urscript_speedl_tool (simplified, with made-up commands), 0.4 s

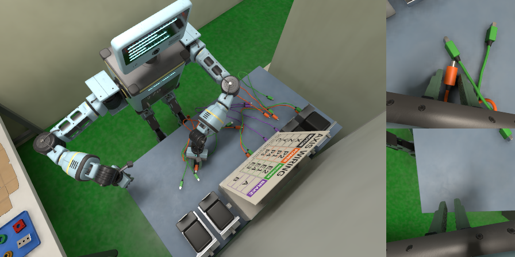R -392 1055 241, 14 98 16, 77 0 -64, 15. L -59 1183 328, -8 87 -49, -99 0 16, 31. Base. Camera 1198, -6 90 43, 100 7 0

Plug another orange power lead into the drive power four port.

right: speedl(in_tool([0.000, 0.000, 0.000, 0.00, 0.00, 0.00]), a=5)
right: rq_move(219)
left: speedl(in_tool([0.001, 0.000, -0.002, -0.01, 0.00, 0.02]), a=5)
left: rq_move(255)
set_base([0.000, 0.000, 0.000])
